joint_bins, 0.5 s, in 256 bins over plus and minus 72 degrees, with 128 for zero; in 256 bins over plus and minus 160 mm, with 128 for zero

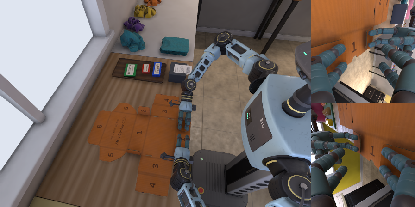R joints 83 63 -109 121 -46 29 -74, 373 -45 58, -1 85 -52, 1 -52 -85, 60, tips 19 -38 131, 19 38 131, -19 38 131, -19 -38 131. L joints 82 64 -108 122 -49 28 -71, 371 44 57, 0 -85 -52, 0 -52 85, 59, tips 19 38 131, 19 -37 131, -19 -38 131, -19 38 131. Torso joints 683. Base. Camera 436 374 846, 11 -56 -82, -98 -18 -1

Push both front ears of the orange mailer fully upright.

161 130 125 140 93 150 186 136 128 128 128 128 127 128 128 128 128 128 128 128 171 128 114 139 101 147 181 135 128 128 128 128 128 128 128 128 128 128 128 128 130 128 128 128
